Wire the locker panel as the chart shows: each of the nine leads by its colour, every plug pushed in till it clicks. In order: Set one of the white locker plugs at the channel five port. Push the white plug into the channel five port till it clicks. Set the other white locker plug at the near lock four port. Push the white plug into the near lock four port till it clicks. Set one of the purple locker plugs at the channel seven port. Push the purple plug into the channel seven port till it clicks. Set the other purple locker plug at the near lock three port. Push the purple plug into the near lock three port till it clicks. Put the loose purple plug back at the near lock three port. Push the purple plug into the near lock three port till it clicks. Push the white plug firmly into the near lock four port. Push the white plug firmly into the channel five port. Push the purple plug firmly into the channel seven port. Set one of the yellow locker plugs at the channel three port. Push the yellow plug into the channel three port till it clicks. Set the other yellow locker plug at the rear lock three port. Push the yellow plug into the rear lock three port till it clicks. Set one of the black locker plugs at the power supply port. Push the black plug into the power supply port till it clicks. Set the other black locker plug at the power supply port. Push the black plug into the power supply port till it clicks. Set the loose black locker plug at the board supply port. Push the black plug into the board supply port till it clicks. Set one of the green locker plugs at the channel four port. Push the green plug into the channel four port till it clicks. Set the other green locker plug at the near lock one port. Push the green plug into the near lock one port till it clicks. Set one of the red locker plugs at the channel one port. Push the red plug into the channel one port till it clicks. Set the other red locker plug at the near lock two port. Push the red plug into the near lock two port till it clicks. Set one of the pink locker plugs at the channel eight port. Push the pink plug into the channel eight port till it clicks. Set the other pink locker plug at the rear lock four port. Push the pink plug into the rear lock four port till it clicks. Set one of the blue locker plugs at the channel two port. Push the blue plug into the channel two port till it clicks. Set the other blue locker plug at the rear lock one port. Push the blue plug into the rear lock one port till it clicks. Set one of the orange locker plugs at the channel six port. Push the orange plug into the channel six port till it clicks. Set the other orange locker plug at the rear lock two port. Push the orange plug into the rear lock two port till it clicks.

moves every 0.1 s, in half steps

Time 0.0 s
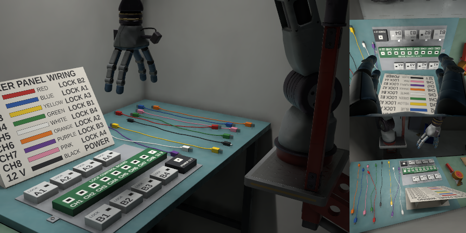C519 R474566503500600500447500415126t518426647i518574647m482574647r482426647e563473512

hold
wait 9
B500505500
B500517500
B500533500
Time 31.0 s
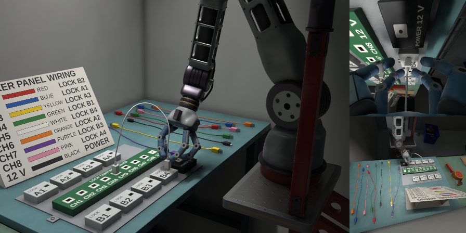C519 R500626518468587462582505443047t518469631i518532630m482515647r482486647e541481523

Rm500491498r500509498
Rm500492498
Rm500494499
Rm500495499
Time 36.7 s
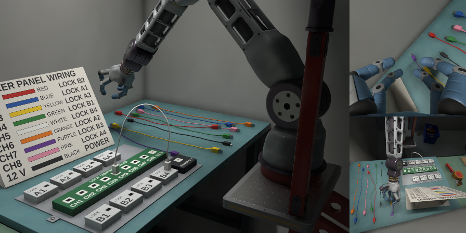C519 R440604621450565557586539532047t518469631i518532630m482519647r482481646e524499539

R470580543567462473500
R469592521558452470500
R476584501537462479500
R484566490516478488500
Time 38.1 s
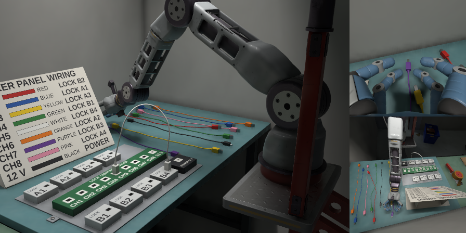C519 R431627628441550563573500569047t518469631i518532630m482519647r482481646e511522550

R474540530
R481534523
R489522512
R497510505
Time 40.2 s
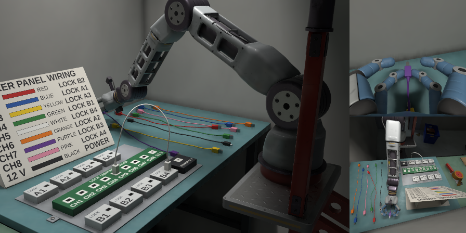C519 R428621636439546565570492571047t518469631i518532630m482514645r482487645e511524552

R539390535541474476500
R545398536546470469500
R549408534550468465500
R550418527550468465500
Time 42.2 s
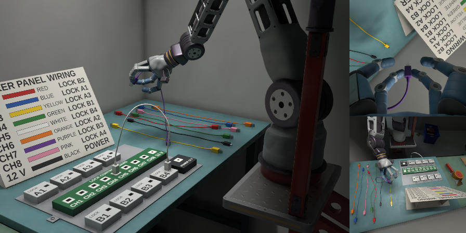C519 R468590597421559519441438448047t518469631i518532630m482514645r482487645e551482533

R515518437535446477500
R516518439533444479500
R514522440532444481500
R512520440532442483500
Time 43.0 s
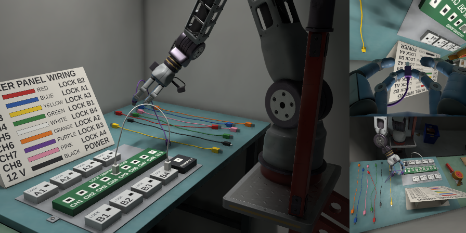C519 R474599569435575489503488401047t518469631i518532630m482514645r482487645e551479528

R503522437527438488500
R501522435525438490500
R501522431523436493500
R500526427521436493500
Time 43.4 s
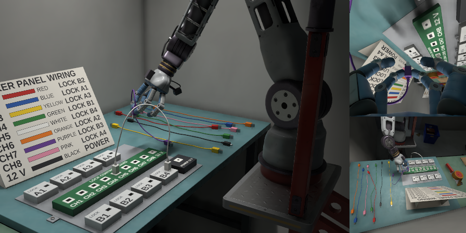C519 R474604554449582476549505413047t518469631i518532630m482514645r482487645e548479525

R499532423519436491500
R497540420515436492500
R497558420505446489500
R499572423496460486500
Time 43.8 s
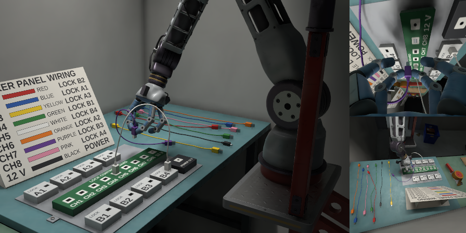C519 R475615537468588464581506442047t518469631i518532630m482514645r482487645e539482524

R499574448492478487500
R499560476492492489500
R499536494
R502512498
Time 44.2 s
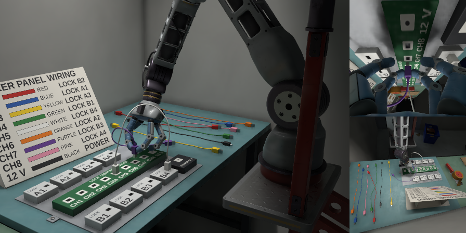C519 R475626531476588459585498447047t518469631i518532630m482514645r482487645e529489528

R502500500500500500500
hold
Rm500490498r500509499
Rm500487494r500513494
hold
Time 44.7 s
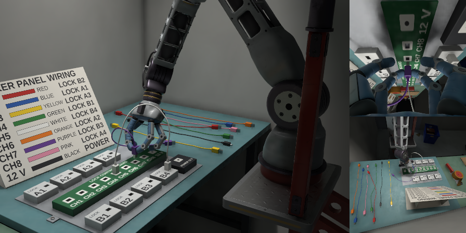C519 R475626531476588459585498447047t518469631i518532630m482514646r482486646e529489528

Rr500514493
hold
hold
hold
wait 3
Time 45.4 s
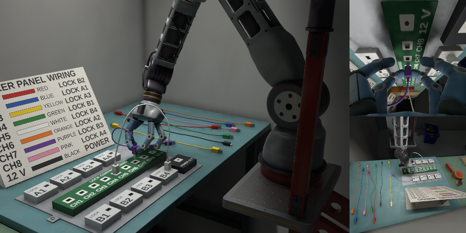C519 R475626531476588459585498447047t518469631i518532630m482514645r482487645e529489528

R500506500500502502500
R500512500501502506500
R500514498
R500514500
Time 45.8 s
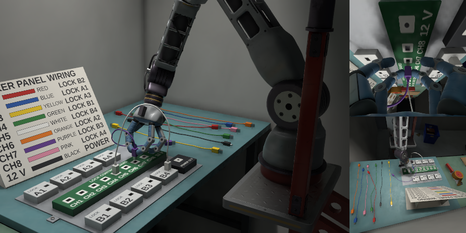C519 R475628531473587459584501446047t518469631i518532630m482514645r482487645e528490529

R500516500
R500516500
R500518498
R499518496
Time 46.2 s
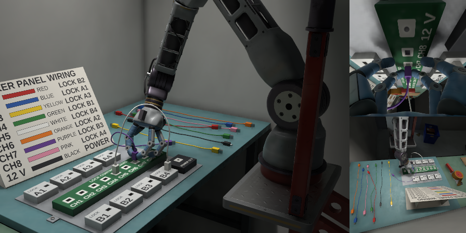C519 R475631531473587459584501446047t518469631i518532630m482514645r482487644e526492530

R499514496
R500508498
hold
hold
Rm500507499r500494499
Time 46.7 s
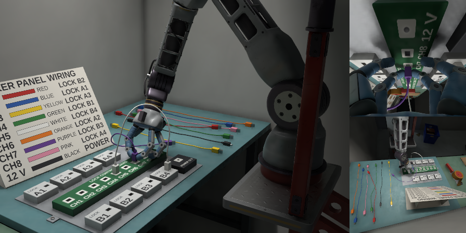C519 R475632531473587459584501446047t518469631i518532630m482514644r482487644e526493530

Rm500506499
Rm500506498r500494498
R500502500500500500500m500506500r500492500
Rm500502502r500496502
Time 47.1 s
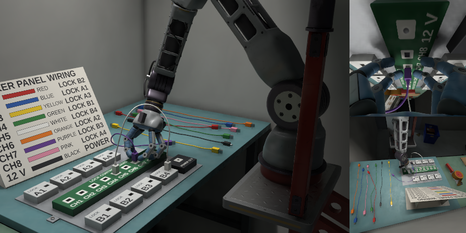C519 R475633531473587459584501446047t518469631i518532630m482520643r482481642e525493531

Rm500499502r500500502
Rm500497502r500503502
Rm500498502r500502502
hold
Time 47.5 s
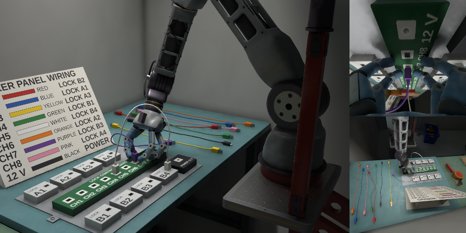C519 R475633531473587459584501446047t518469631i518532630m482519646r482480646e525493531

hold
R500472500
R500450500
R500460498
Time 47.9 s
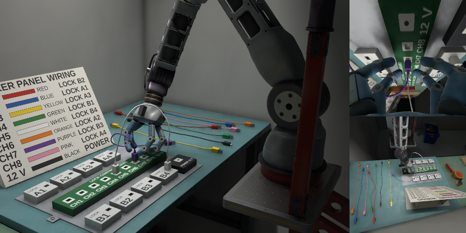C519 R475626531473587459584501446047t518469631i518532630m482519646r482480646e528490528

hold
hold
hold
Rm500492500r500507501
hold
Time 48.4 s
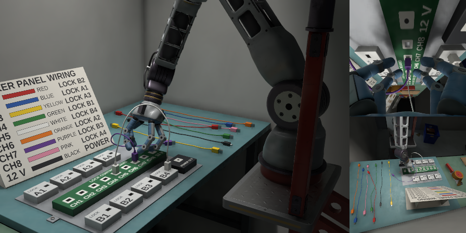C519 R475626531473587459584501446047t518469631i518532630m482518647r482481646e529489527

Rm500492500r500508500
Rm500491499r500510498
hold
hold
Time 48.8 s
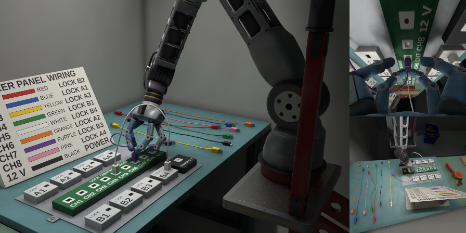C519 R475626531473587459584501446047t518469631i518532630m482509647r482490646e529489527

Rm500495498r500505499
Rm500493497r500508498
Rm500491496r500511497
Rm500489494r500512495
Rm500487494r500513494
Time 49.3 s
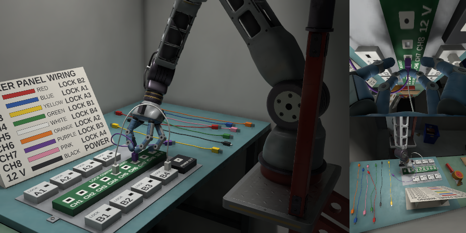C519 R475626531473587459584501446047t518469631i518532630m482509647r482492647e529489527

Rr500513494
hold
R500508500
R500516500
R500520498
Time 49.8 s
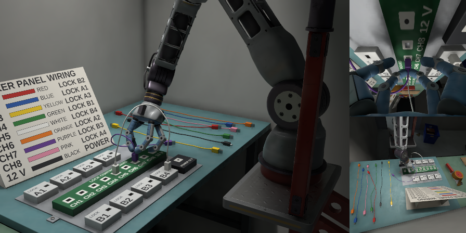C519 R475626531473587459584501446047t518469631i518532630m482509646r482492646e529490528

R500522498m500495499r500503499
R500518498m500492498r500505498
Rm500490498r500507498
R500508500m500491498r500509497
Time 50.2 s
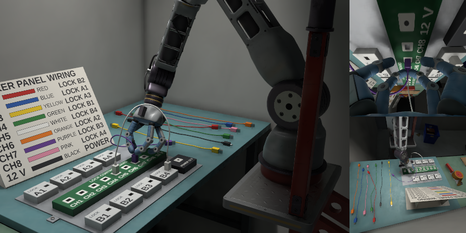C519 R475628531472587458584501446047t518469631i518532630m482508645r482491646e528490529

R500500502m500492499r500510498
R500500500m500491498r500510498
hold
Rm500496497r500505497
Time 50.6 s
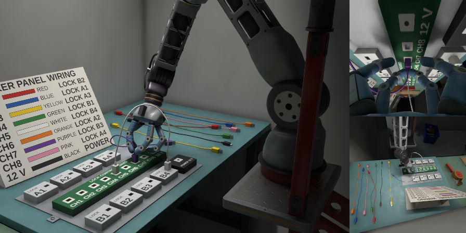C519 R475627531473587459584501446047t518469631i518532630m482508647r482491647e529490528

Rr500506496
Rm500506499r500494499
Rm500506499r500494499
Rm500507499r500493499
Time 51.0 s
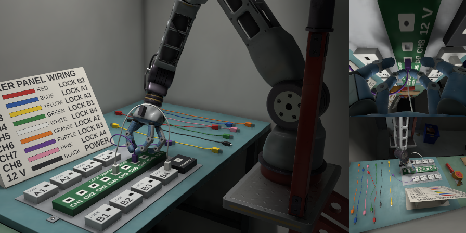C519 R475627531473587459584501446047t518469631i518532630m482512646r482488646e528490528

Rm500509501r500491501
Rm500506501r500494501
hold
hold
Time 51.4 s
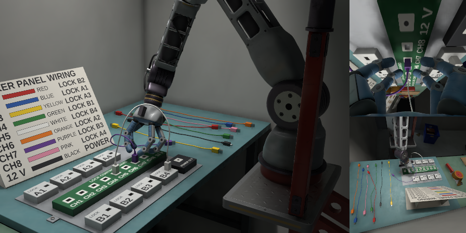C519 R475627531473587459584501446047t518469631i518532630m482519646r482481646e528490528

hold
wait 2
R507478509503504504500
R515450520505506507500
R525422535510510511500
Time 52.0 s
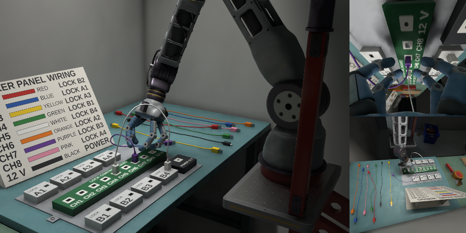C519 R476622533470587461583504444047t518469631i518532630m482519646r482481646e533486526

R528410545514514514500
R529412546519522518500
R524428545525528517500
R518448544534530513500
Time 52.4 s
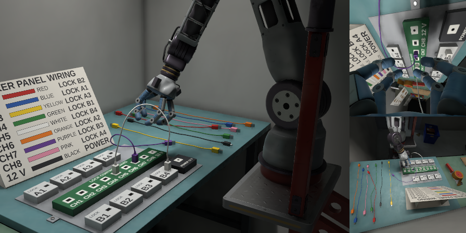C519 R481604543455587479572522434047t518469631i518532630m482519646r482481646e552475516

R514468540544526508500
R510486541552514499500
R506496540559502490500
R501504534556492484500
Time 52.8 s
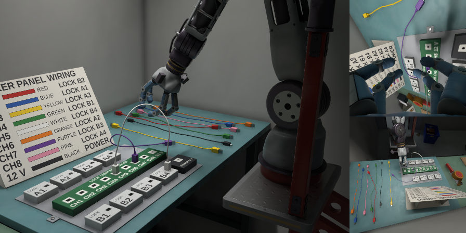C519 R484600553453587517565547440047t518469631i518532630m482519646r482480646e559471506

R500506526550488479500
R497510525547490477500
R498512527549496473500
R498514527548502469500
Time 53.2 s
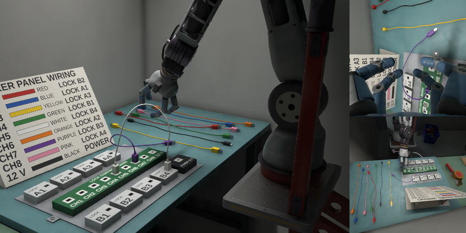C519 R484602560466582546577552463047t518469631i518532630m482519646r482480646e552472505

R499518524542516468500
R499520522536528471500
R499520520530534470500
R499520518524538468500
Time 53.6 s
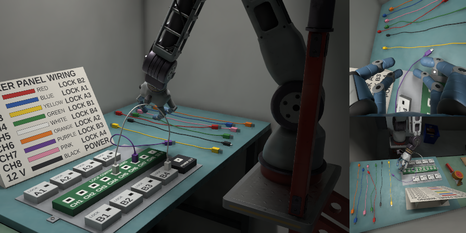C519 R485605566490573568582545464047t518469631i518532630m482519646r482480646e535479505

R498522516520542469500
R496522517516544470500
R496524517510546470500
R497524519506548473500
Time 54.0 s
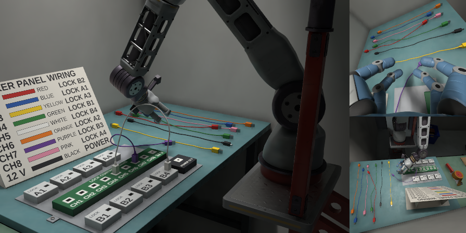C519 R486609570533560573575530441047t518469631i518532630m482519646r482480646e515492509

R497526521501550476500
R497526521497552480500
R499528520492552483500
R499530518488550484500
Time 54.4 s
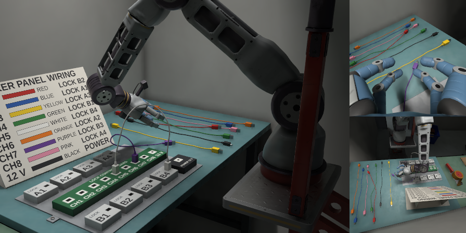C519 R486615573566554552551518416047t518469631i518532630m482519646r482480646e502509519

R499534520484550486500
R501536520482546488500
R502538516484534490500
R501538510489522493500
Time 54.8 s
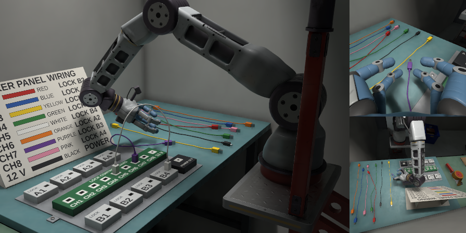C519 R487622576584551521522503403047t518469631i518532630m482519646r482480646e496526532

R501524504494512497500
R500508502
hold
hold
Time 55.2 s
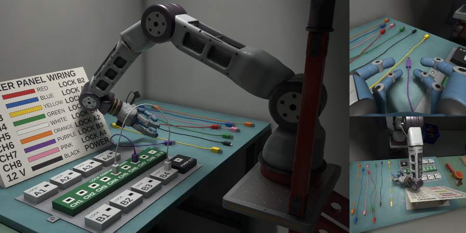C519 R487625577585550515517500401047t518469631i518532630m482519646r482480646e495530534

R512508502500502500500
R527518504500504500500
R539530507500506500500
R545536506500506500500
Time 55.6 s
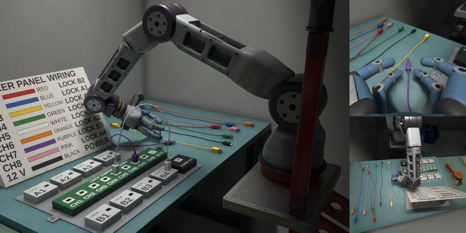C519 R492629577586550513514500401047t518469631i518532630m482519646r482480646e496530536

R539536505500504500500
R525530503
R510518503
hold
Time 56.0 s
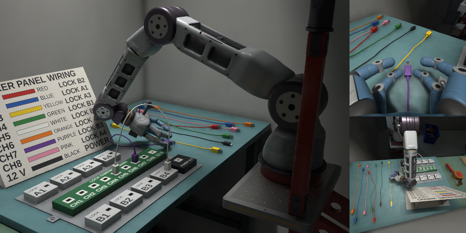C519 R498635578586550511513500401047t518469631i518532630m482519646r482480646e497532539

hold
R502500500m500500501r500506501
Rr500514495
R500500500m500497500
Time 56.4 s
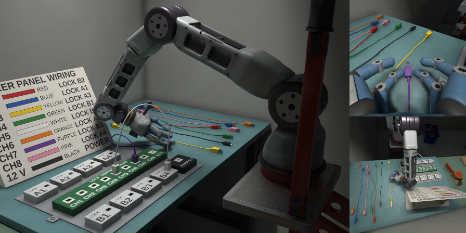C519 R498635578586550511513500401047t518469631i518532630m482519647r482488645e497532539

Rm500486495r500514494
Rr500513494
Rr500513493
Rr500513493
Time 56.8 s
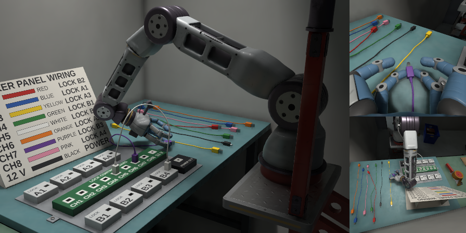C519 R498635578586550511513500401047t518469631i518532630m482518646r482491643e497532539

hold
Rr500512494
hold
hold
R499474496
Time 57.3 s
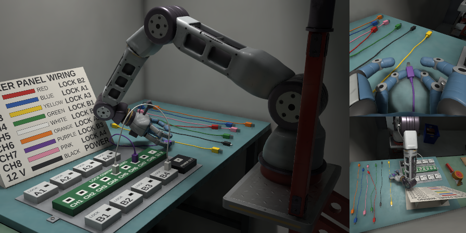C519 R498635578586550511513500401047t518469631i518532630m482518646r482492642e497532539

R497444492502502502500
R494408483509512509500
R494388473516522514500
R493378463525530521500
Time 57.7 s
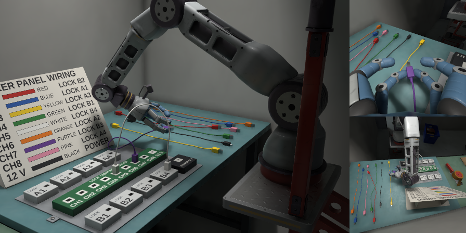C519 R497617574583555508504507400047t518469631i518532630m482518646r482492642e503517535

R492382455530536524500
R493382447532540528500
R491388439534544530500
R492396430537546531500
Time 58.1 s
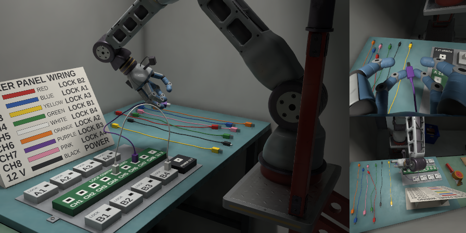C519 R494593563572570500472529408047t518469631i518532630m482518646r482492642e518495524

R492408424537546531500
R492420416537546533500
R492432410537548533500
R492442402537548533500
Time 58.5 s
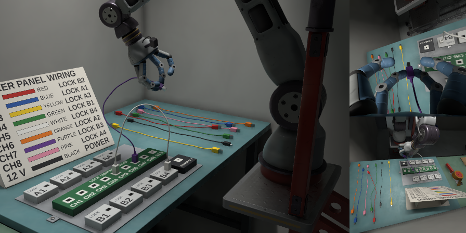C519 R492575545552585501436540435047t518469631i518532630m482518646r482492642e536479509

R490456398537546533500
R491470392537546533500
R491486388537548533500
R490504386537548533500
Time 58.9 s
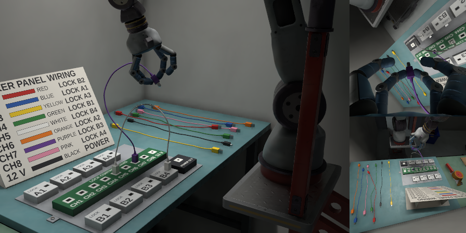C519 R490569522532594513410534473047t518469631i518532630m482518646r482492642e554471494

R491524388537546531500
R490550398535544532500
R490572413533542532500
R490594431530540530500
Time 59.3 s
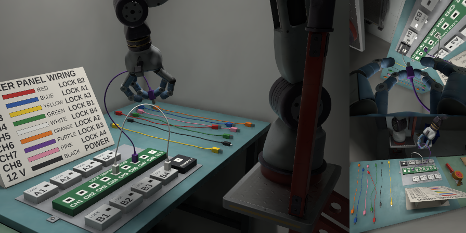C519 R487579501517593531402514512047t518469631i518532630m482518646r482492642e557470487

R493608447530538528500
R493620463528536526500
R494624475523532523500
R496626484517522518500
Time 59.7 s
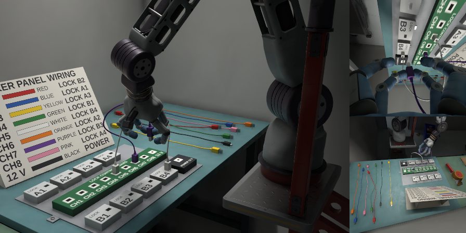C519 R486604492511587547408491538047t518469631i518532630m482518646r482492642e538477478

R497622490510514511500
R497600494
R500572498500502502500
R502536500
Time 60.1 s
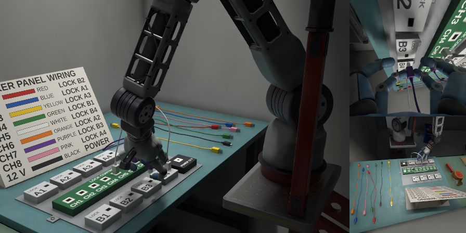C519 R485624491510585551411485543047t518469631i518532630m482518646r482492642e521487471

hold
R500500500
hold
Rm500493501r500511496
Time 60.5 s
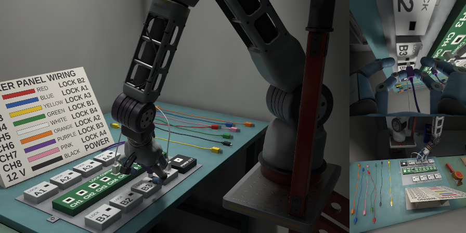C519 R485627491510586551411485543047t518469631i518532630m482518646r482492642e520488471

Rm500486495r500513493
Rr500512494
hold
Rm500485494
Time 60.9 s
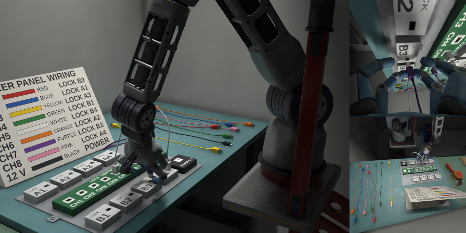C519 R485627491510586551411485543047t518469631i518532630m482519647r482493642e520488471

hold
hold
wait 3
R502504500505496507500
R504506499510492515500
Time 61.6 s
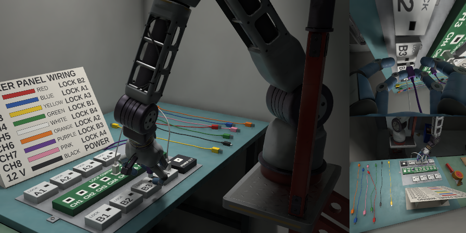C519 R485627491507585552411482542047t518469631i518532630m482519647r482493642e520488470

R504506497508494511500
R502506500
R500510500
R500512500
